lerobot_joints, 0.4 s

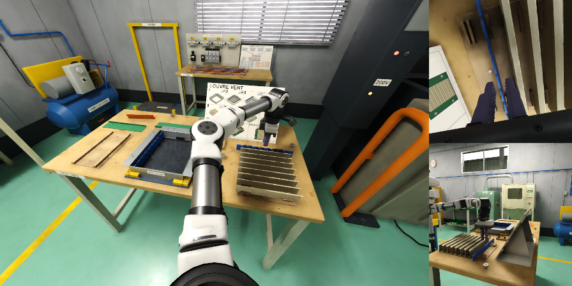R joints -9 100 93 63 80 92 48, 838 -249 83, 1 0 -100, -98 20 -1, 16. Torso joints 548. Base. Head 0 39. Camera 256 0 551, 78 0 -63, 0 -100 0
{"j1.pos": -9.0, "j2.pos": 99.8, "j3.pos": 92.8, "j4.pos": 62.8, "j5.pos": 80.2, "j6.pos": 91.6, "j7.pos": 47.7, "grip.pos": 15, "t1.pos": 548.1, "forward.pos": 0.0, "left.pos": 0.0, "turn_left.pos": 0.0, "pan.pos": 0.0, "tilt.pos": 39.0}

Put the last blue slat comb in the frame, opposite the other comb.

{"j1.pos": -8.2, "j2.pos": 98.0, "j3.pos": 93.9, "j4.pos": 61.7, "j5.pos": 81.3, "j6.pos": 90.0, "j7.pos": 48.1, "grip.pos": 15, "t1.pos": 548.1, "forward.pos": 0.1, "left.pos": 0.1, "turn_left.pos": 0.0, "pan.pos": -0.1, "tilt.pos": 39.0}
